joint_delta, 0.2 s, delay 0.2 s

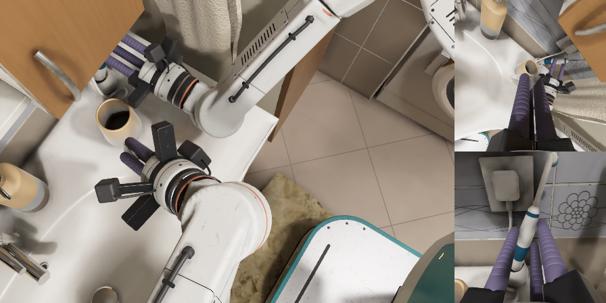R joints 102 26 47 100 -39 90 59, 802 -105 129, 100 1 8, -5 -70 71, 38. L joints 117 41 77 128 32 87 121, 605 50 230, 76 -12 -64, 47 -58 67, 10. Torso joints 645. Camera 386 134 912, 14 -22 -96, -84 -54 0

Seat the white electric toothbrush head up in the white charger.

R522503478516523478451462 L500500500500500500500490
